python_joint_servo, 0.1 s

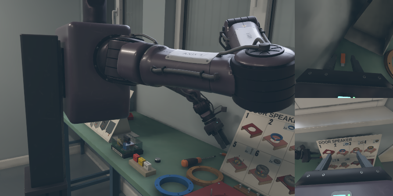R joints 81 70 -62 126 -71 -29 -49, 556 -239 353, 78 8 -62, 10 -99 0, 80. L joints 78 22 -107 56 -30 16 -108, 678 48 57, 31 -53 -79, -86 -50 0, 44. Torso joints 785. Base. Camera -145 -774 498, 44 88 -20, 90 -44 2
right.servo_j([1.409, 1.221, -1.079, 2.199, -1.236, -0.506, -0.861])
right.gripper.move(0.080)
left.servo_j([1.358, 0.380, -1.865, 0.977, -0.522, 0.278, -1.878])
left.gripper.move(0.044)
torso.move(0.785)
base.move(0.000, 0.000, 0.000)

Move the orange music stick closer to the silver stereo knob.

left.servo_j([1.319, 0.360, -1.865, 0.939, -0.487, 0.263, -1.878])
